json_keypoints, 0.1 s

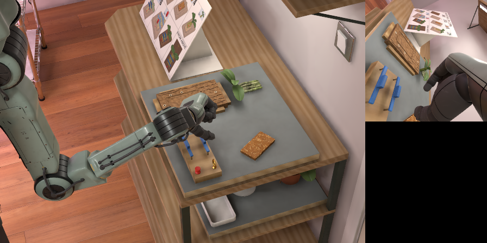R 554 -116 143, 52 -18 -84, 56 81 18, 22, tips 19 28 149, 20 84 150, 8 52 90, -14 48 80. Base. Camera -204 -1039 1372, 41 57 -71, 79 -62 -4
{"arm": {"points": [491.6, -95.2, 243.2, 542.3, -133.1, 139.1, 565.7, -99.4, 146.7], "thumb": [19.0, 27.6, 148.8], "index": [19.9, 84.5, 150.0], "middle": [8.0, 52.4, 89.7], "ring": [-13.7, 48.4, 79.7]}, "base": [0.0, 0.0, 0.000]}

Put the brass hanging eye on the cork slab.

{"arm": {"points": [469.4, -130.9, 225.1, 526.0, -172.7, 125.7, 543.6, -135.1, 128.6], "thumb": [19.4, 28.5, 148.6], "index": [19.2, 84.9, 150.1], "middle": [7.9, 52.2, 89.6], "ring": [-13.9, 48.3, 79.9]}}
